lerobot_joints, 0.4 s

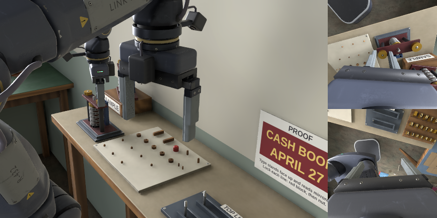R joints -5 -24 1 103 -20 102 3, 232 -306 300, 0 0 -100, 0 -100 0, 110. L joints -35 43 -41 77 7 69 141, 541 165 113, 0 0 -100, 61 79 0, 34. Torso joints 489. Camera -198 -657 567, 72 56 -41, 62 -79 0
{"right_j1.pos": -5.2, "right_j2.pos": -23.6, "right_j3.pos": 1.3, "right_j4.pos": 103.3, "right_j5.pos": -19.8, "right_j6.pos": 102.0, "right_j7.pos": 2.6, "right_grip.pos": 100, "left_j1.pos": -34.9, "left_j2.pos": 43.2, "left_j3.pos": -41.4, "left_j4.pos": 76.9, "left_j5.pos": 7.4, "left_j6.pos": 69.0, "left_j7.pos": 141.5, "left_grip.pos": 31, "t1.pos": 489.1}

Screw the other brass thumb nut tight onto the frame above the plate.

{"right_j1.pos": -5.2, "right_j2.pos": -23.6, "right_j3.pos": 1.3, "right_j4.pos": 103.3, "right_j5.pos": -19.8, "right_j6.pos": 102.0, "right_j7.pos": 2.6, "right_grip.pos": 100, "left_j1.pos": -34.9, "left_j2.pos": 43.2, "left_j3.pos": -41.4, "left_j4.pos": 76.8, "left_j5.pos": 7.4, "left_j6.pos": 69.2, "left_j7.pos": 141.6, "left_grip.pos": 0, "t1.pos": 489.1}
